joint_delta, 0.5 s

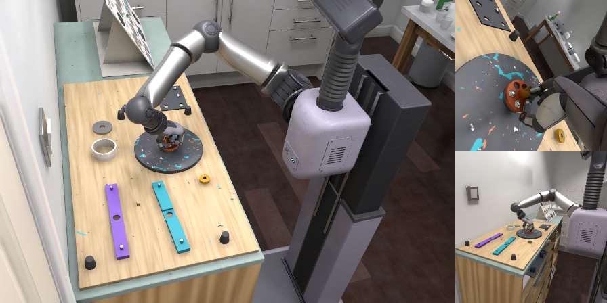R joints 121 35 49 93 -49 -103 -156, 416 -170 41, 0 0 -100, -95 -32 0, 3, tips 14 27 90, 15 49 92, 6 37 55, -8 35 49. Torso joints 719. Base. Camera 615 756 898, -28 -69 -67, -95 30 9

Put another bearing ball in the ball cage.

R498501499499501503503507t500497500i499506500m500500503r500499503
